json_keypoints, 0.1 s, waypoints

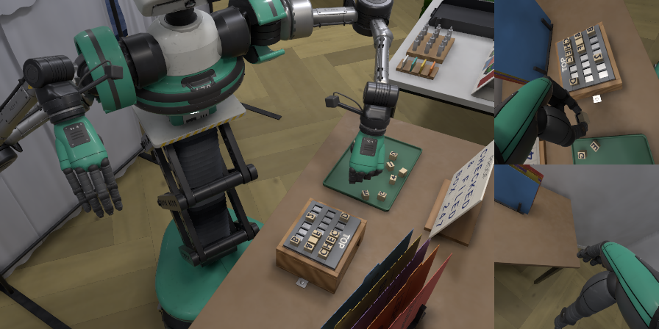R 351 -301 365, 1 0 -100, 100 0 1, 96, tips 15 -12 123, 21 106 124, 4 106 125, -13 107 122, -28 104 102. L 417 252 156, -27 15 -95, -69 65 30, 7, tips 15 -31 124, 15 -61 125, 7 -45 63, -10 -43 56, -22 -41 51. Base. Camera 983 -316 954, -64 31 -70, 48 88 -5
{"right": {"points": [350.8, -301.1, 485.4, 293.4, -301.1, 365.1, 409.4, -301.5, 365.7], "thumb": [15.0, -12.1, 123.1], "index": [21.1, 105.7, 124.2], "middle": [4.0, 106.3, 125.3], "ring": [-12.5, 106.7, 121.6], "little": [-28.1, 104.4, 102.2]}, "left": {"points": [449.1, 234.1, 269.6, 407.2, 261.3, 159.7, 426.0, 243.5, 151.4], "thumb": [15.2, -31.0, 124.1], "index": [15.4, -61.1, 125.4], "middle": [6.8, -45.3, 63.0], "ring": [-10.1, -43.0, 55.8], "little": [-21.8, -41.4, 50.9]}, "base": [0.0, 0.0, 0.000]}

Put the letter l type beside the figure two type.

{"right": {"points": [351.9, -300.7, 485.5, 293.9, -300.6, 365.5, 409.9, -300.6, 365.5], "thumb": [14.9, -12.0, 123.1], "index": [21.1, 105.6, 124.3], "middle": [3.9, 106.3, 125.3], "ring": [-12.6, 106.7, 121.6]}, "left": {"points": [447.3, 191.9, 269.2, 421.5, 229.4, 157.7, 427.9, 211.3, 151.9], "thumb": [16.2, -45.0, 120.1], "index": [17.4, -48.0, 121.9], "middle": [6.7, -45.4, 63.0], "ring": [-9.7, -41.7, 56.8], "little": [-20.7, -39.7, 52.6]}, "base": [0.0, -0.4, 0.000]}
